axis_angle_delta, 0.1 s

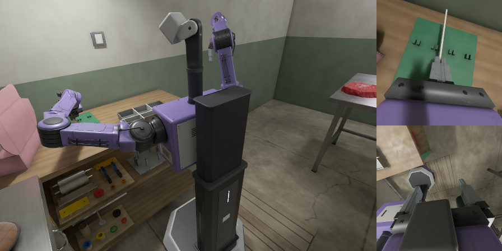R 402 -419 320, 0 0 -100, 0 -100 0, 94. L 660 473 70, 67 15 -73, 22 -98 0, 3. Base. Camera -514 431 537, 72 -48 -50, -57 -82 -4

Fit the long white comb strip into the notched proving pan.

right position: 0.0 0.0 0.0
left position: 0.0 0.0 2.6; rotation: 0.42 0.85 -0.30 0.1; gripper: 0.0
base: 0.0 0.0 0.0
